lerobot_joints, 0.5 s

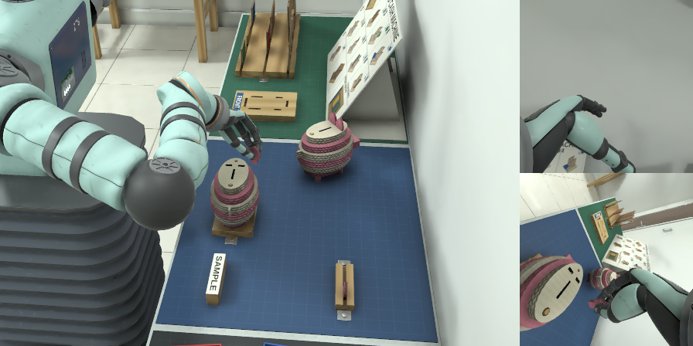R joints 76 45 -79 130 52 -76 47, 405 -6 171, 51 -13 -85, 23 97 0, 3, tips 13 32 104, 18 47 105, 4 47 105. L joints 17 90 23 112 121 -54 78, 459 308 516, 29 -85 -44, -95 -25 -17, 81, tips 13 10 103, 18 -89 104, 3 -89 105. Torso joints 281. Base. Camera 520 -980 877, -8 79 -61, 100 9 -2
{"right_j1.pos": 76.0, "right_j2.pos": 45.4, "right_j3.pos": -79.0, "right_j4.pos": 130.3, "right_j5.pos": 52.3, "right_j6.pos": -75.9, "right_j7.pos": 46.9, "right_grip.pos": 3, "right_thumb_x.pos": 13.1, "right_thumb_y.pos": 32.0, "right_thumb_z.pos": 104.2, "right_index_x.pos": 18.0, "right_index_y.pos": 47.2, "right_index_z.pos": 105.0, "right_middle_x.pos": 3.9, "right_middle_y.pos": 47.2, "right_middle_z.pos": 105.0, "left_j1.pos": 17.3, "left_j2.pos": 89.8, "left_j3.pos": 22.7, "left_j4.pos": 111.9, "left_j5.pos": 121.3, "left_j6.pos": -53.7, "left_j7.pos": 77.5, "left_grip.pos": 100, "left_thumb_x.pos": 12.7, "left_thumb_y.pos": 10.3, "left_thumb_z.pos": 103.3, "left_index_x.pos": 17.8, "left_index_y.pos": -89.0, "left_index_z.pos": 104.3, "left_middle_x.pos": 3.4, "left_middle_y.pos": -89.5, "left_middle_z.pos": 105.3, "t1.pos": 280.8, "forward.pos": 0.0, "left.pos": 0.0, "turn_left.pos": 0.0}

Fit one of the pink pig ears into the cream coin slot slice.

{"right_j1.pos": 74.2, "right_j2.pos": 43.8, "right_j3.pos": -81.4, "right_j4.pos": 130.4, "right_j5.pos": 48.5, "right_j6.pos": -65.7, "right_j7.pos": 35.0, "right_grip.pos": 0, "right_thumb_x.pos": 13.0, "right_thumb_y.pos": 36.3, "right_thumb_z.pos": 103.7, "right_index_x.pos": 17.7, "right_index_y.pos": 45.0, "right_index_z.pos": 104.4, "right_middle_x.pos": 4.0, "right_middle_y.pos": 45.6, "right_middle_z.pos": 104.3, "left_j1.pos": 17.4, "left_j2.pos": 89.8, "left_j3.pos": 22.7, "left_j4.pos": 111.9, "left_j5.pos": 121.3, "left_j6.pos": -53.7, "left_j7.pos": 77.5, "left_grip.pos": 100, "left_thumb_x.pos": 12.7, "left_thumb_y.pos": 10.2, "left_thumb_z.pos": 103.3, "left_index_x.pos": 17.8, "left_index_y.pos": -89.0, "left_index_z.pos": 104.3, "left_middle_x.pos": 3.4, "left_middle_y.pos": -89.4, "left_middle_z.pos": 105.3, "t1.pos": 280.8, "forward.pos": -0.1, "left.pos": 0.0, "turn_left.pos": 0.0}
